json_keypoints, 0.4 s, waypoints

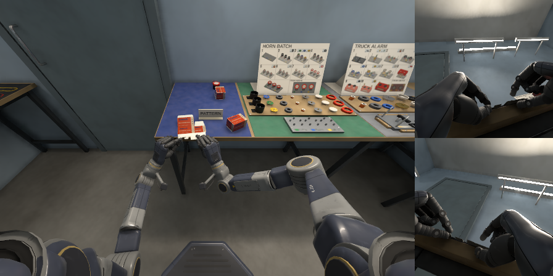R 557 45 3, 83 56 0, 0 0 100, 6, tips 15 32 125, 15 62 125, 6 44 74, -10 40 66, -21 39 60. L 551 131 1, 75 -67 0, 0 0 -100, 0, tips 16 -40 124, 19 -51 125, 7 -44 71, -10 -40 63, -21 -39 56. Base. Head 0 46. Camera 114 0 467, 70 0 -72, 0 -100 0
{"right": {"points": [457.6, -22.9, 3.3, 556.8, 44.5, -10.2, 556.9, 44.5, 15.8], "thumb": [15.3, 31.6, 124.5], "index": [15.3, 61.7, 125.3], "middle": [6.4, 43.6, 74.1], "ring": [-9.8, 40.5, 66.3], "little": [-21.2, 39.2, 59.8]}, "left": {"points": [461.3, 210.6, 1.6, 550.8, 130.7, -8.6, 550.8, 130.7, 11.4], "thumb": [16.0, -40.2, 123.9], "index": [18.6, -50.8, 125.2], "middle": [6.5, -43.7, 70.6], "ring": [-9.6, -40.2, 62.6], "little": [-20.9, -39.3, 56.5]}, "base": [0.0, 0.0, 0.000], "head": [0.001, 0.798]}

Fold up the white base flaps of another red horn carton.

{"right": {"points": [457.5, -22.9, 3.3, 556.8, 44.5, -7.1, 556.8, 44.5, 12.9], "thumb": [15.3, 37.6, 124.5], "index": [16.3, 56.7, 125.3], "middle": [6.4, 43.2, 73.8], "ring": [-9.8, 40.7, 65.6], "little": [-21.3, 39.2, 60.0]}, "left": {"points": [461.2, 210.8, 2.0, 550.7, 130.9, -8.3, 550.7, 130.8, 11.7], "thumb": [16.5, -53.0, 119.0], "index": [19.4, -38.1, 119.9], "middle": [6.6, -43.8, 65.6], "ring": [-9.6, -40.7, 57.9], "little": [-20.8, -39.5, 53.9]}, "head": [0.004, 0.798]}
